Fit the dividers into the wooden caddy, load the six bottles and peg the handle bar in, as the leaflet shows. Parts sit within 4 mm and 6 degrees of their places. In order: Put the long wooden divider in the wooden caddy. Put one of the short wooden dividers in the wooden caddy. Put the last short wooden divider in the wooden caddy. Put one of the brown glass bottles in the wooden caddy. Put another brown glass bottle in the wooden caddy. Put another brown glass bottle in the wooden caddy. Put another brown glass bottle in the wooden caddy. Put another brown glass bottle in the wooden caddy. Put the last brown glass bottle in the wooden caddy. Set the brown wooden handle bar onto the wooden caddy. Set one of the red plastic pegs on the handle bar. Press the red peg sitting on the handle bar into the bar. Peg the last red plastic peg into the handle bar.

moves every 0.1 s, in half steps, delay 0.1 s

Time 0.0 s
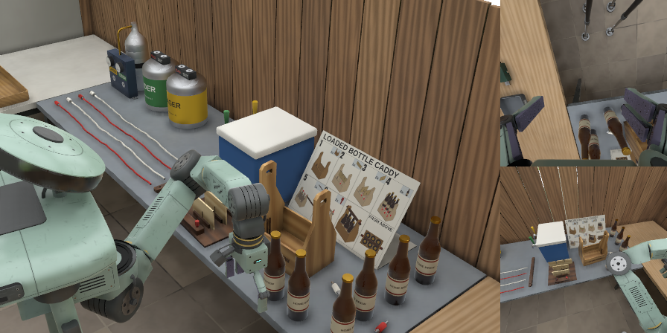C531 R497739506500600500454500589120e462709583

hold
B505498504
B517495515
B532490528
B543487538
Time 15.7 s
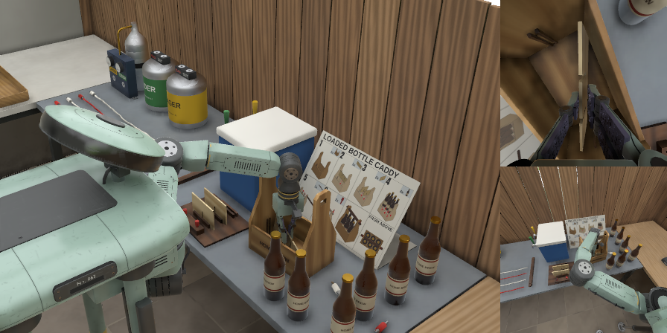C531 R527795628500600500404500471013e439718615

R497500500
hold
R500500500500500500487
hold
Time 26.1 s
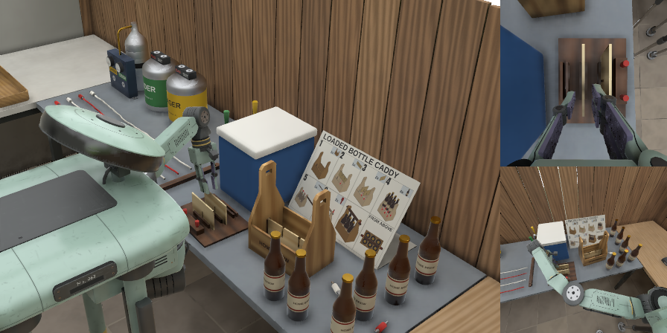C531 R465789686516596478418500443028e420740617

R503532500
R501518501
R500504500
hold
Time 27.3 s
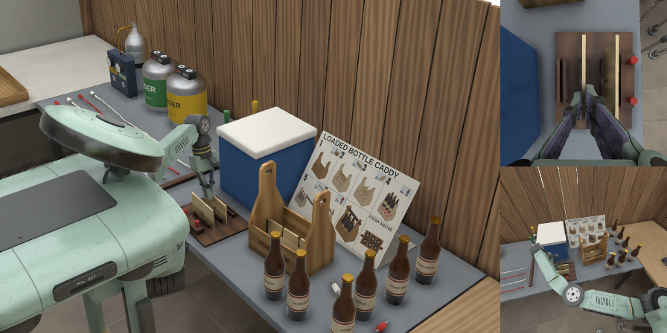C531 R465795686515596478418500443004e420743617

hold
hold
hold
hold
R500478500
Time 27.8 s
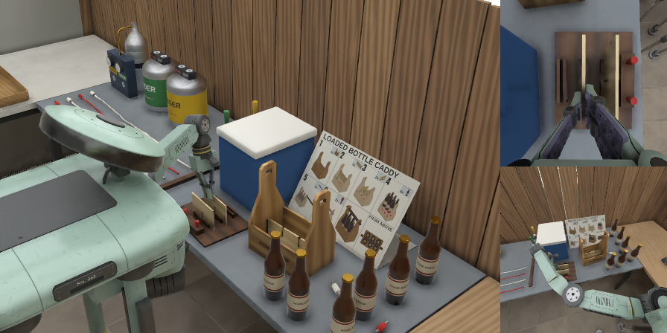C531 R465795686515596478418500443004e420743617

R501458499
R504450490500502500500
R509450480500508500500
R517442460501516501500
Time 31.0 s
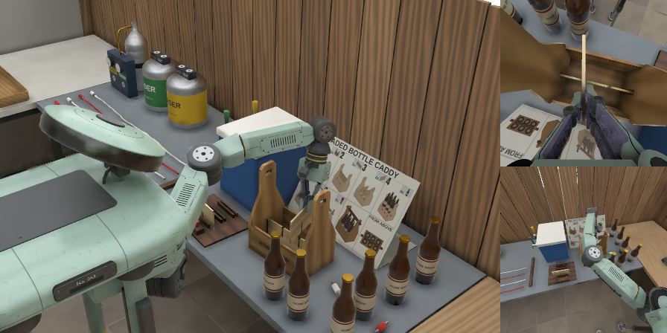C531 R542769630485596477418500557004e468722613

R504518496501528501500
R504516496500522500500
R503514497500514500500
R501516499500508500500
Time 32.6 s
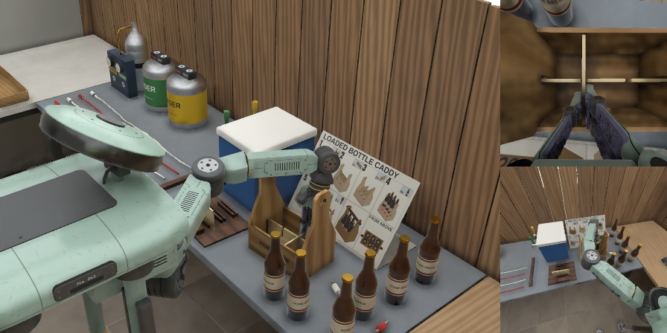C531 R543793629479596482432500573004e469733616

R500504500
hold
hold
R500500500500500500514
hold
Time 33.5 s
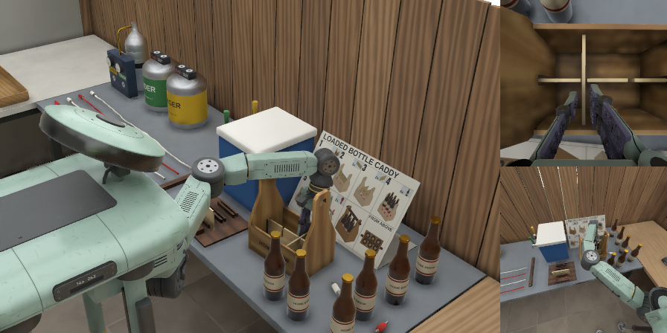C531 R543795629480596482432500573020e469734616

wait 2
R500480500
R500458500500500500508
R497446500
R493442499500496500500
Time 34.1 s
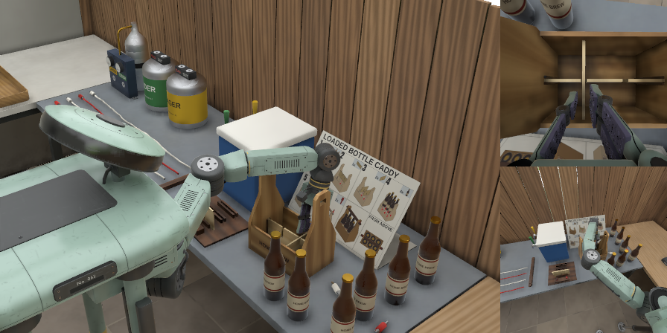C531 R543789629480596482432500573021e469732615

R476438493503488500500
R456432484507482499500
R439428482508476497500e419446501
R431428479506470497500e411442496
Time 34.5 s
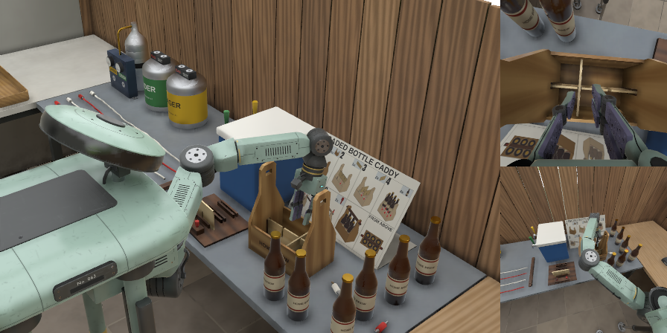C531 R536775626483597484425498566028e462724615

R422432481506466497500e407450491
R415438489506466497500e401456486
R408450501503464497500
R405462515501464499500
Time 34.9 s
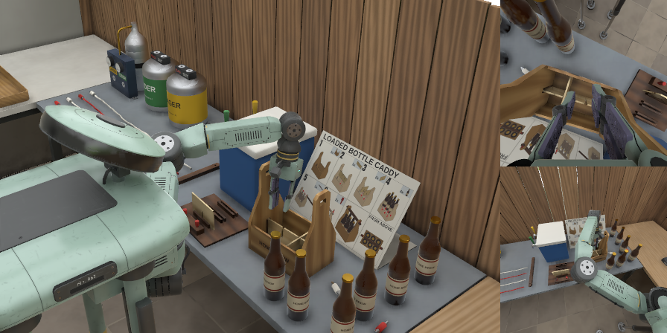C531 R519760623489598485411497545028e441713613

R404476531499464499500
R405486541497464497500
R407496551497464497500
R412502559497466500500e436504479
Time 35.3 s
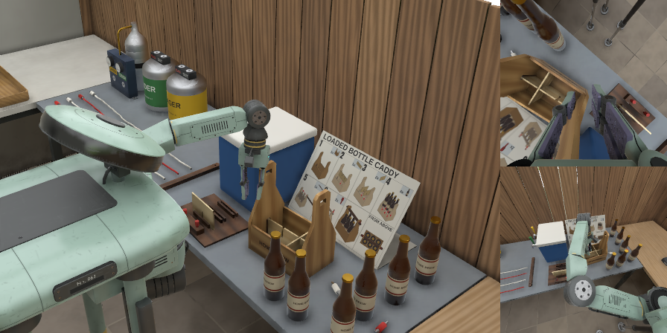C531 R501756629495599484403499522028e420710609

R418510568497466500500e452504483
R425516572496466499500
R431520575496466499500
R433524578497468500500
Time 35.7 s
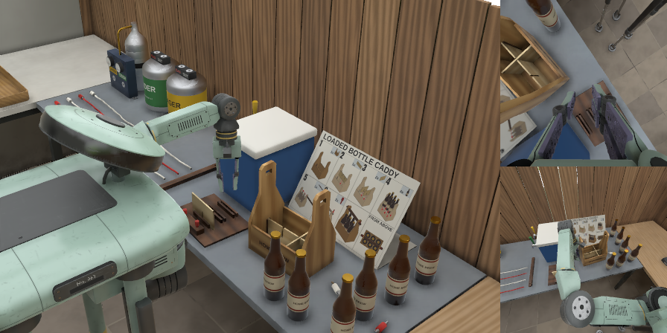C531 R482757644502598480400501496028e408712605

R435532579497466500500
R440538576497466500500
R442548578497466500500
R448554572496468499500
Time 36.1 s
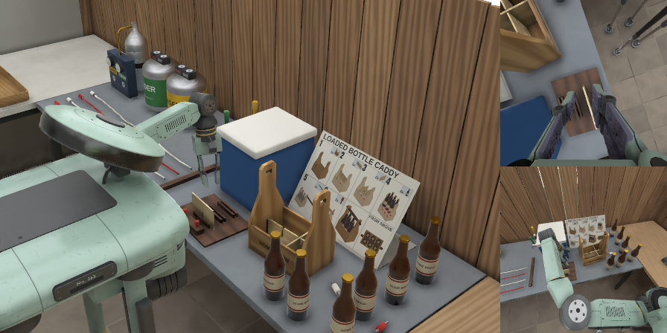C531 R466765663508597478405501467028e405718606

R452560568496468499500
R459562561497470500500
R472556545499478501500e510528510
R483546528500486500500e504516504
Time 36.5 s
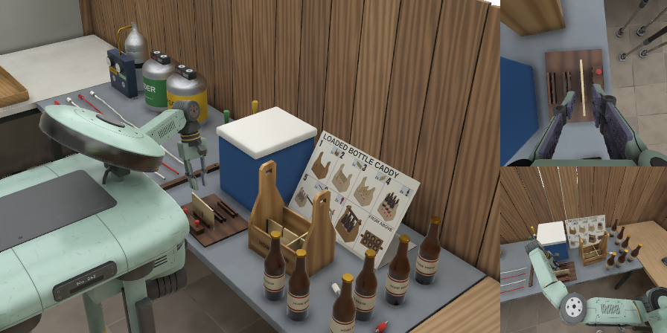C531 R456778677515596477416500446028e406727610

R493526513e500510503
R499508504
hold
hold
R501514499
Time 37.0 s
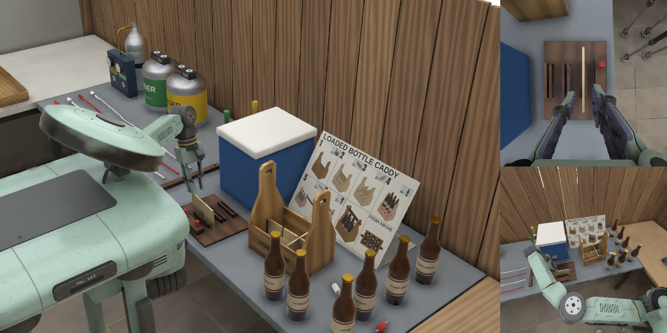C531 R454783679516596478418500443028e407729611

R501530499
R501538499
R501538501
R500534500
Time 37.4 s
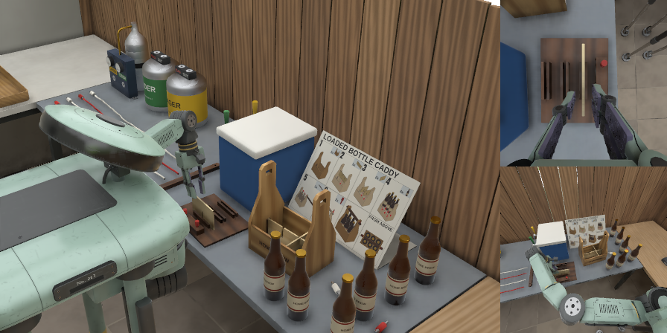C531 R455789679516596478418500443028e406732611

R500530500
R500520500
hold
hold
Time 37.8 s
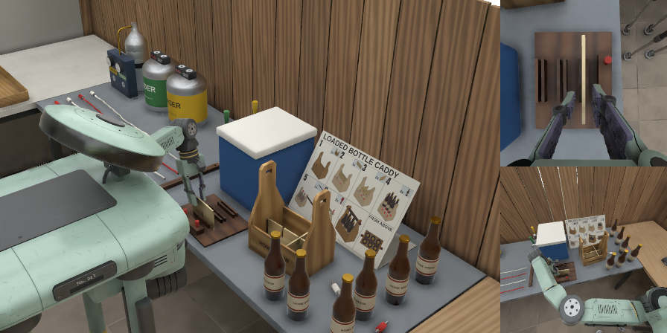C531 R455795679516596478418500443028e406735611

R500498500500498500472
hold
R500500500500500500500
hold
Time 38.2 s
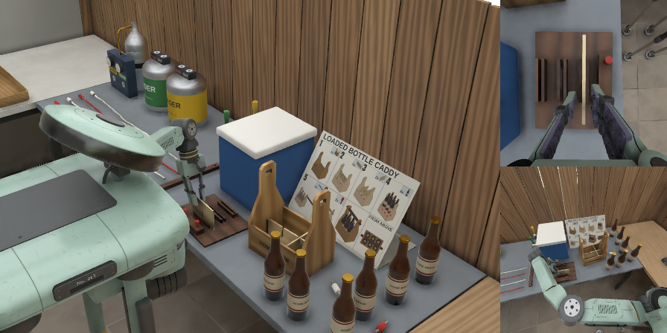C531 R455795679516596478418500442021e406735611

hold
hold
hold
hold
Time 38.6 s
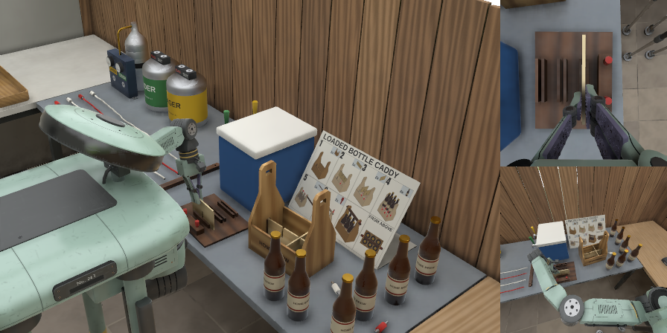C531 R455795679516596478418500442004e406735611

hold
hold
R500480500
R501458499
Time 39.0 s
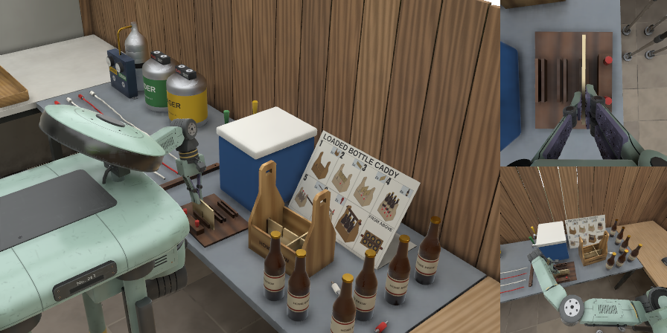C531 R455795679516596478418500442004e406735611

R503446492500496500500
R507446484501490501500
R516438468501482504500
R526428449501472504500
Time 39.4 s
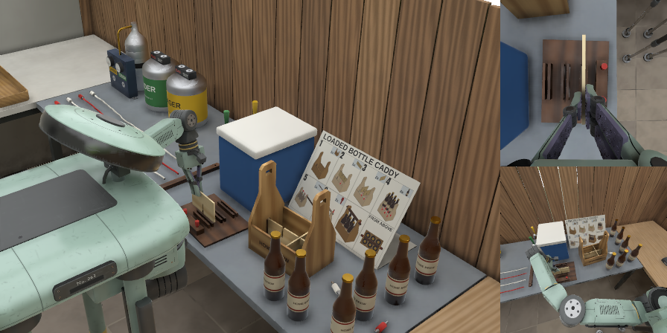C531 R455785677516596479420500440004e405730610

R531426441503466503500
R533428436503464503500e472438460
R537432432500464503500e476450465
R541440431500464503500e479472473
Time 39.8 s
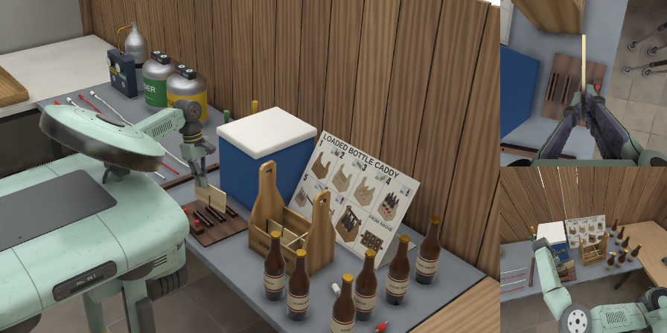C531 R462769665517598486437500422004e397717602

R544448431500464503500e479492482
R550452428500462500500e483502489
R551458429500462500500e492496491
R557464429500462500500e501496499
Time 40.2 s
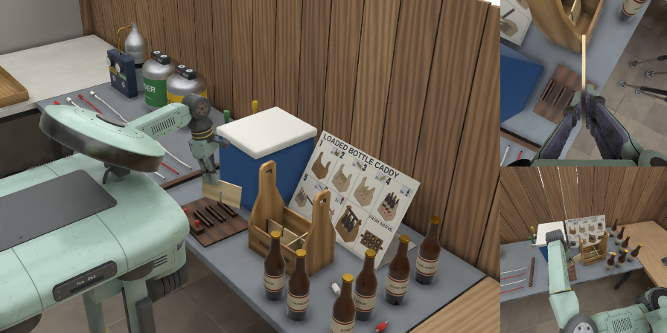C531 R471757650518598492461500408004e393714597

R562472438500464500500e511500509
R568480444500464500500e521510521
R575490451501464499500e531502523
R581500459503464497500e540506528
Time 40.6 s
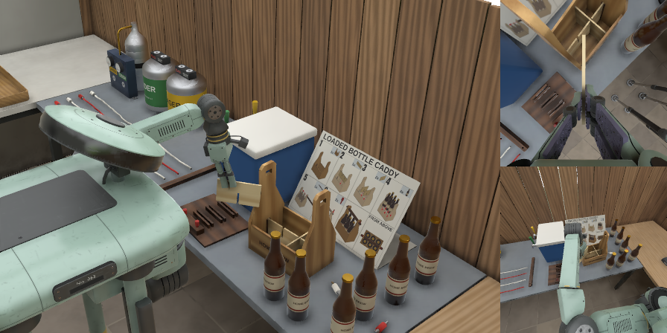C531 R485750636519598498488501401004e395713598

R585508469503464497500e549504533
R585516478501462496500e557512537
R579526486503462494500e554512531
R568536497501464493500e542504520
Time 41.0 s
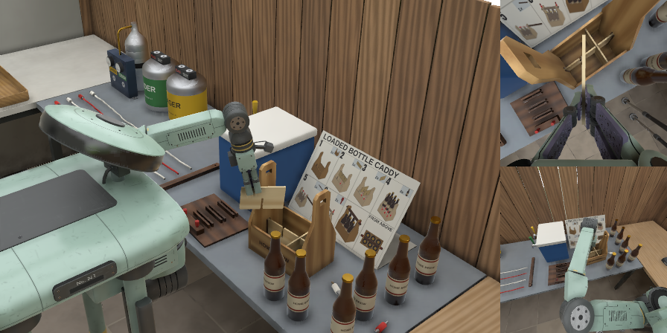C531 R503752628520598506517503401004e406714605

R555548513500464492500
R542558523500468492500
R527558521500476492500
R516550516500484494500
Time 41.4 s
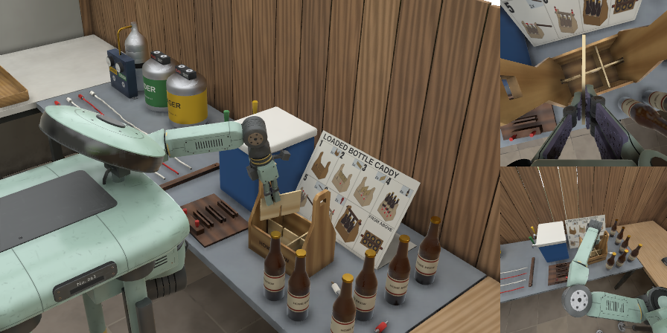C531 R516762630522597512541502409004e414716609

R506530508500492497500
hold
hold
hold
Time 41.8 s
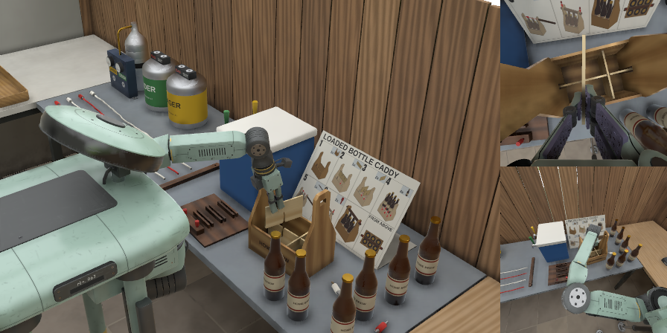C531 R518769632524596513548500412004e415718611

hold
hold
R501506499500490500500
R503512497501480499500
R504516496501476499500
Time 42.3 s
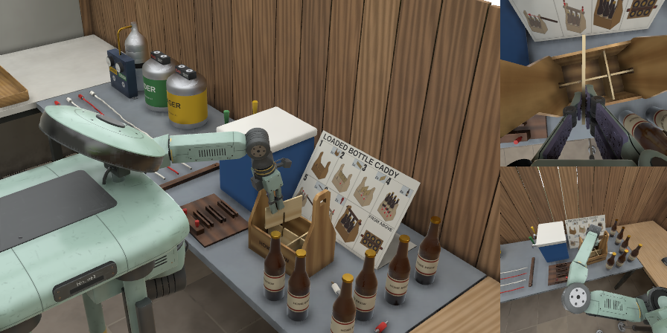C531 R518770632523596515553500415004e415718611

R504516496499474499500
R504514496499478499500
R503514497500486500500
R500516497500492500500
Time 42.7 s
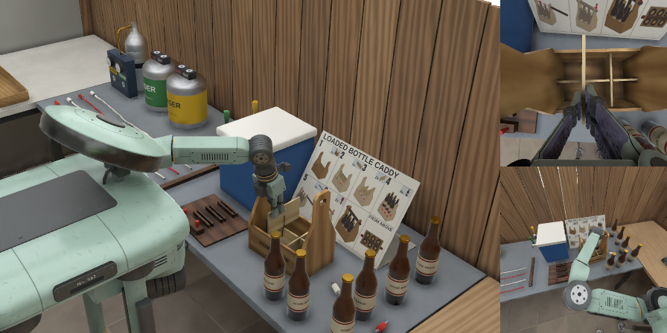C531 R519773631521596518567500425004e416716610

R500518500
R500522500500500500500
R500526500
R500534500
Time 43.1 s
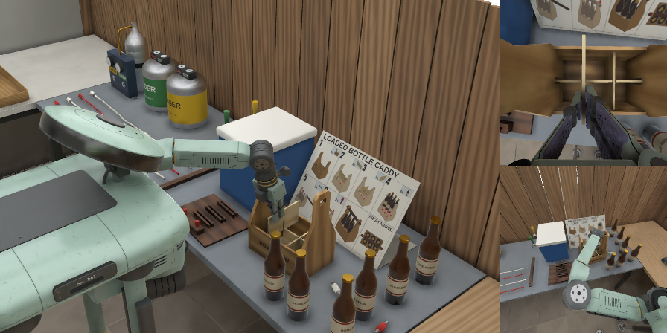C531 R519778631520596519568500427004e417717611

R500542500
R500546500
R500544500
R500538500
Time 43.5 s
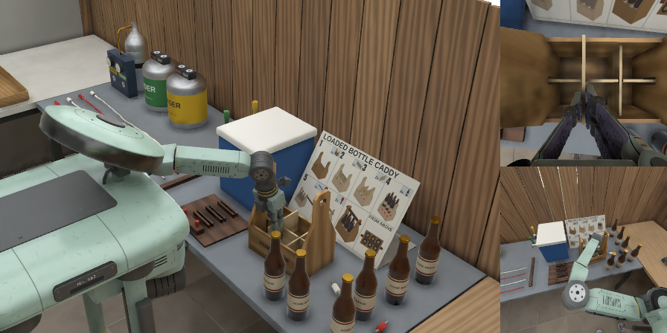C531 R519787631520596519568500427004e417721612

R500530500
R499526499
R499520499
R500510500
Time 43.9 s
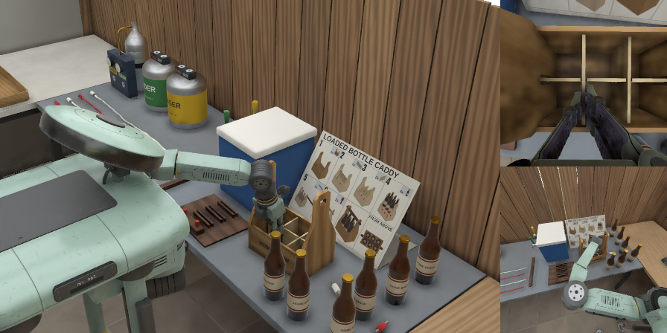C531 R519794631520596519568500427004e417724613

hold
hold
hold
R500502500
hold
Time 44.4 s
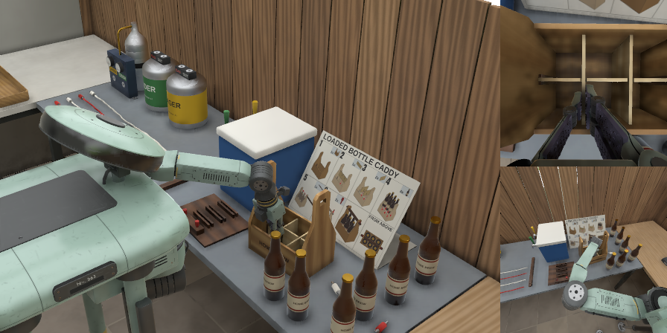C531 R519795631520596519568500427004e417725614

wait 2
R500502503500500500514
hold
R500502500
hold
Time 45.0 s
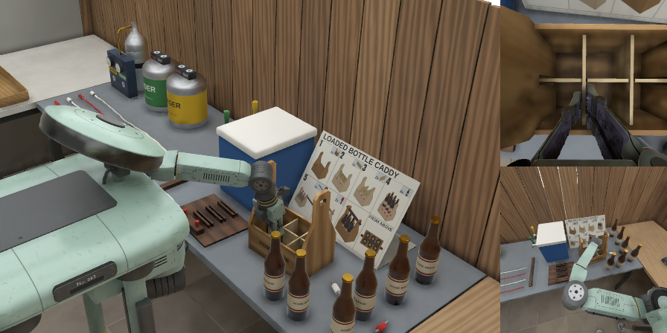C531 R519795631520596519568500427010e417725614

hold
hold
hold
hold
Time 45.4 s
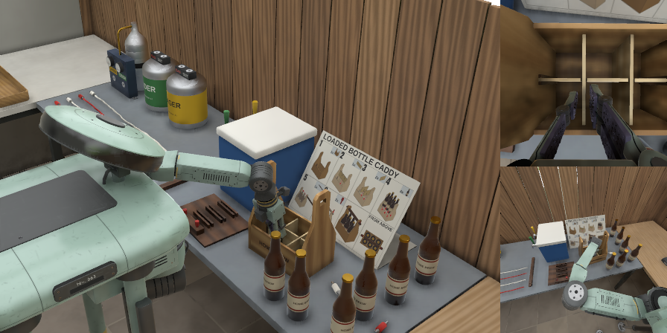C531 R519795631520596519568500427020e417725614

R500480500
R500458500500500500532
R500442500
R500434494500504503500
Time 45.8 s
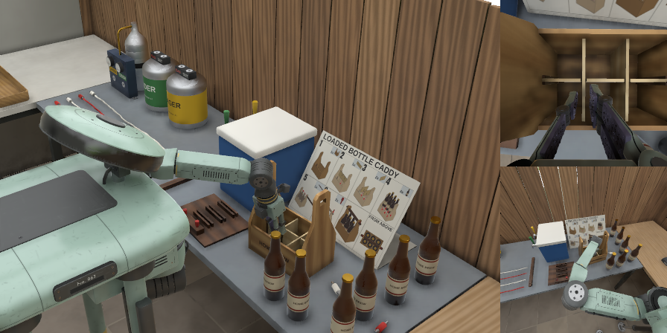C531 R519790631520596519568500427020e417723613

R500422480500514506500
R500412466499524510500e511480497
R500410455499530513500e518494504
R500414449497532514500e524484501
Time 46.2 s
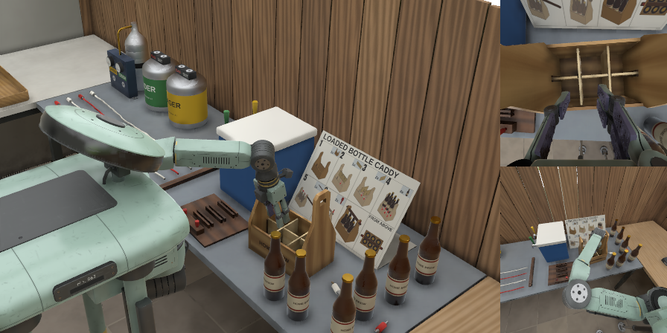C531 R519776628519597517563502422046e418717611

R499418442497534514500
R499426436497534514500
R497432426494534514500
R496438419494534514500
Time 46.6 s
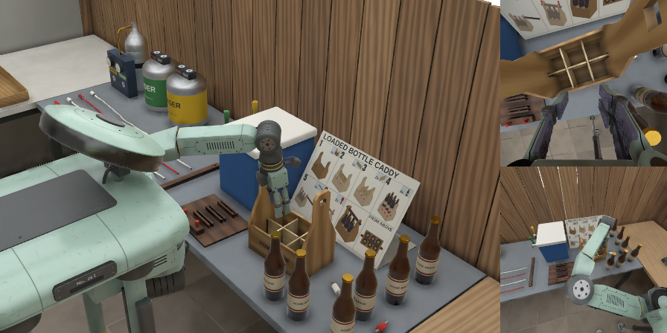C531 R519755614512599511538506408052e423711610

R493452417494534511500
R495464412491534511500
R494486418491532511500
R496508428493530510500
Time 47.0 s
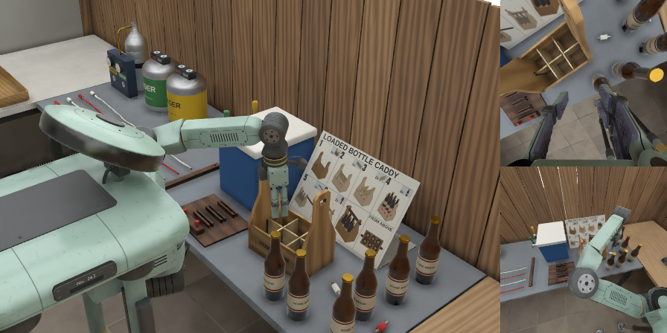C531 R518744596505600505513504401052e428706609

R496528448494522508500
R497534469496512504500
R499524484497506503500
R500508494
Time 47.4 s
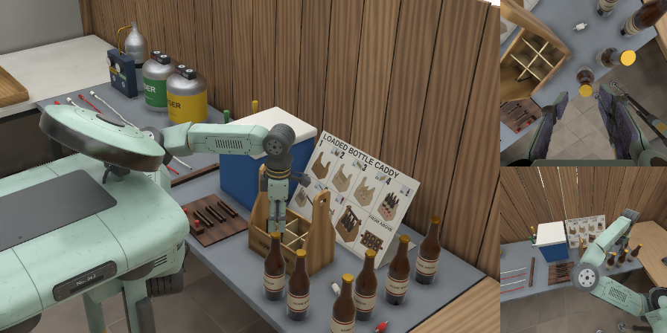C531 R517749584500600501496501400052e432707610

hold
hold
R499518501
R497538503
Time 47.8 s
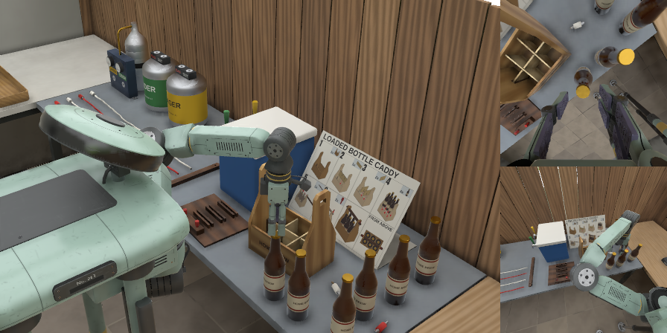C531 R517750583499600500495500400052e433707610

R500546503
R500544500
R500542500
R500538500
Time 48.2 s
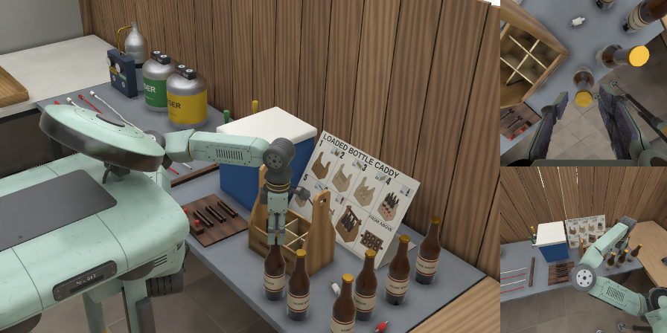C531 R517759584499600500495500400052e432711612

R500522500
hold
R500500500
R500500500499500499460
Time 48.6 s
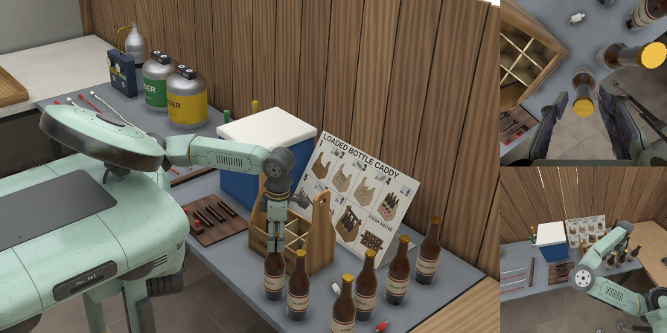C531 R516764584499600500495500400052e432713613

R500500500499500499460
R500500500500500500460
hold
hold
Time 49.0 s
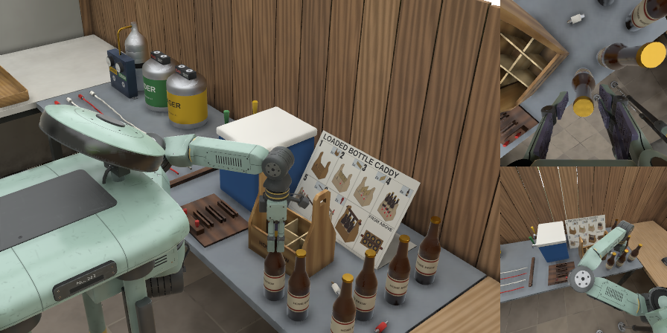C531 R516764584500600500495500400052e432713613

hold
R500500500500500500460
R500500500500500500460
R500500500500500500465
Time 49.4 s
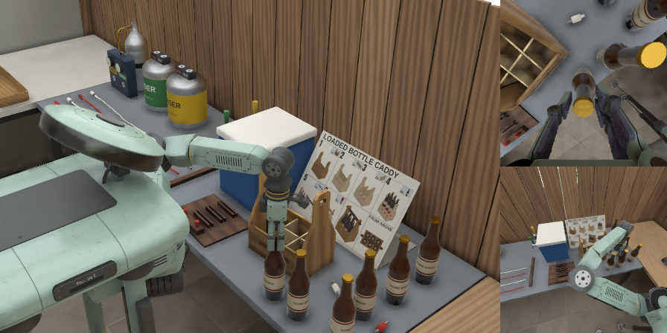C531 R516764584500600500495500400035e432713613

hold
hold
hold
hold
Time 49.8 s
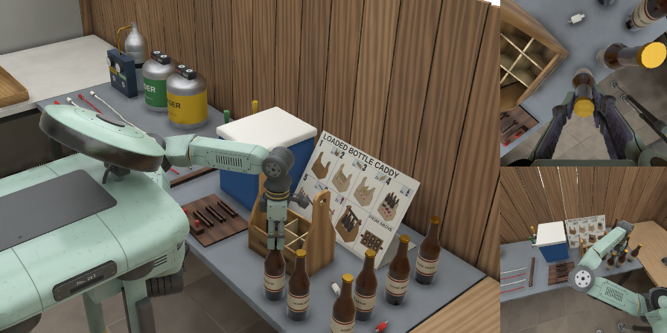C531 R516764584500600500495500400028e432713613

hold
R500480500
R500460503500502500500
R499442513501508499500
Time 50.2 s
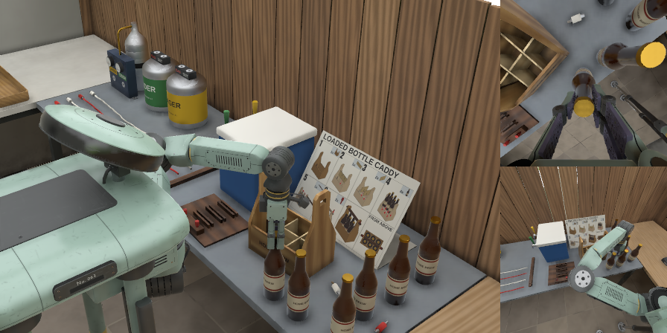C531 R516763584500600500495500400028e432713613

R496430527501516499500
R494420542500526500500
R494414554500532500500
R496416564500534500500
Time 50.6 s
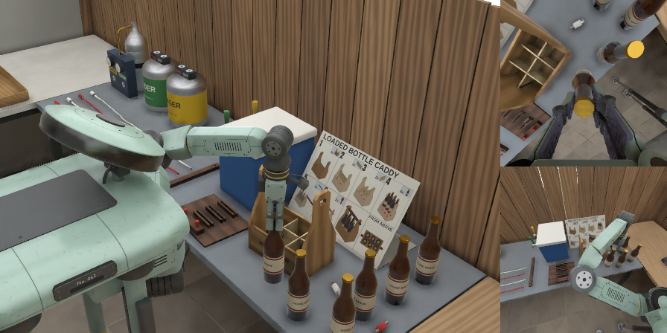C531 R516748589500600500483500401028e431710612

R497426571501534499500
R500438582501534499500
R500448593501534499500e507484493
R500462599500536500500e509484492
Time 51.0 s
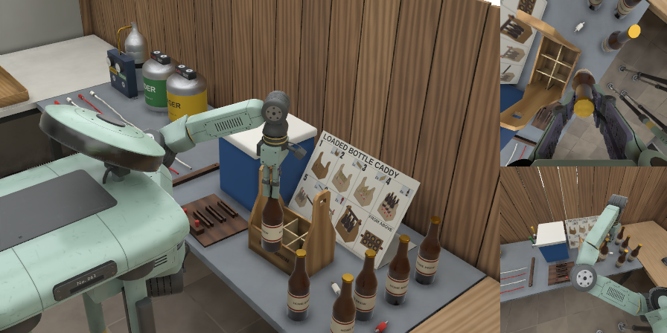C531 R515732605500600500458500409028e434709612

R500474599501536499500e514494497
R500500593501534499500e510508504
R496522583501530499500e503516508
R494534559500522500500e494512506
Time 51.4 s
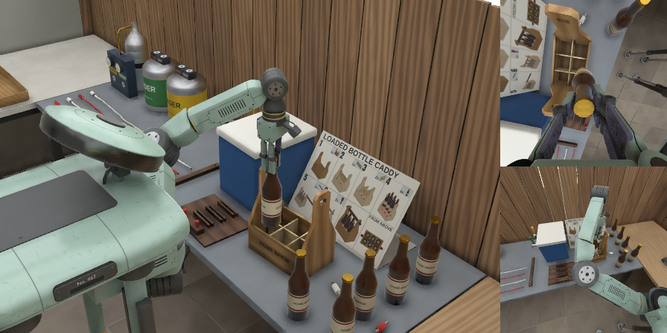C531 R515727624500600499438500421028e436708611

R496536538500516500500e487502499
R499520516e492496497
R499504504e497496497
hold
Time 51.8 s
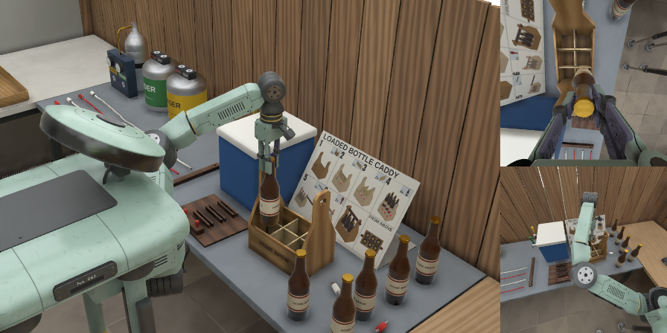C531 R514735636500600499427500432028e435710612

hold
hold
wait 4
R497506503501500501500
R494518506
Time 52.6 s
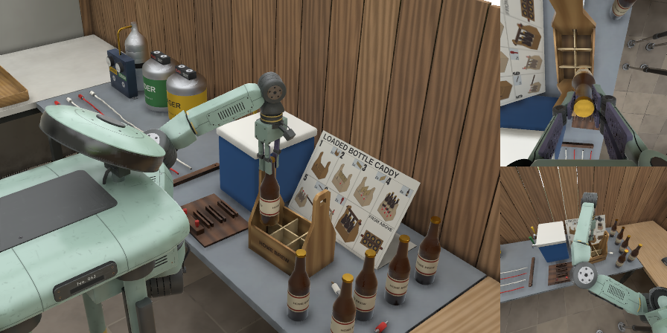C531 R514735636500600500427500432028e435709612

R494524506
R496524501
R499526499
R500530500
